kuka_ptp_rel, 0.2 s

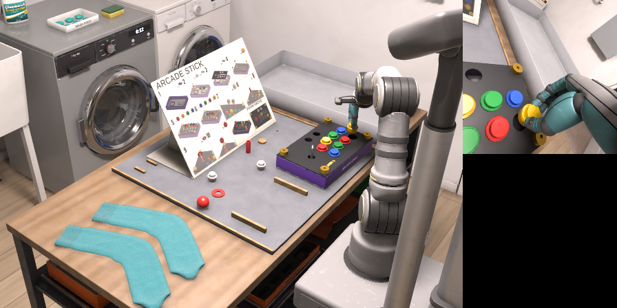R joints 57 11 2 106 -4 25 5, 341 -392 109, 1 0 -100, 53 -85 0, 18, tips 13 23 105, 18 54 106, 3 54 105. Torso joints 500. Base. Camera -305 1063 1023, 50 -66 -55, -79 -61 1

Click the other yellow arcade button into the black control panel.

PTP_REL {A1 0.13, A2 0.22, A3 -0.04, A4 0.27, A5 0.25, A6 -0.51, A7 -0.36}
GRIP(3.0)
SET_index({index_x 0.6, index_y 0.9, index_z 0.9})
